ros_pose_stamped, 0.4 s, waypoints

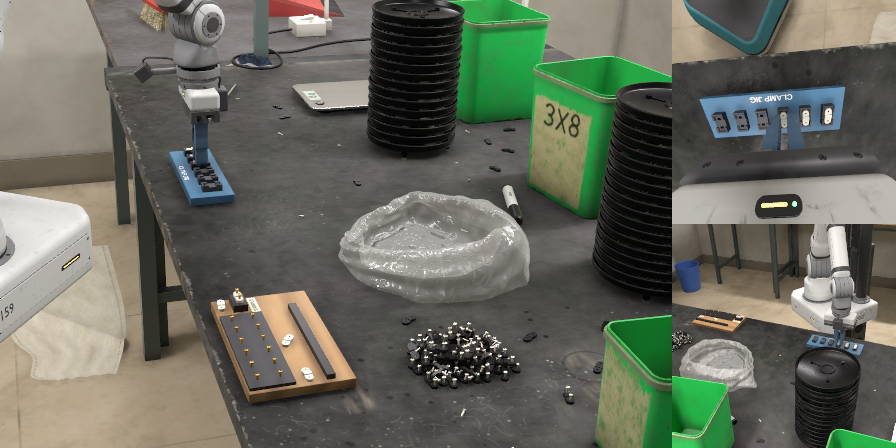R 247 397 799, 0 0 -100, -59 81 0, 8. Camera 919 -1003 1385, -27 87 -42, 95 31 3
pose: {position: {x: 0.2475, y: 0.3967, z: 0.7990}, orientation: {x: -0.308, y: 0.951, z: -0.002, w: 0.000}}
gripper: {position: 0.0084}

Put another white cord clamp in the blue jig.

pose: {position: {x: 0.2478, y: 0.3967, z: 0.7999}, orientation: {x: -0.308, y: 0.951, z: -0.003, w: -0.001}}
gripper: {position: 0.0236}
